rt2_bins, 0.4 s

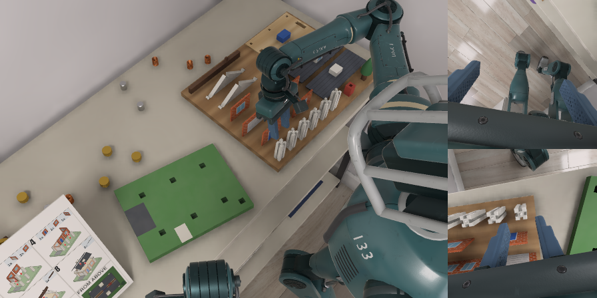R 278 -322 149, -18 12 -98, 48 87 2, 36. L 350 187 261, 0 0 -100, 0 -100 0, 110. Base. Camera 295 368 1114, 10 -53 -84, -98 -18 0

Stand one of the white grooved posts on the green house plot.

0 122 133 120 128 134 116 172 128 128 128 128 128 128 0 128 128 128
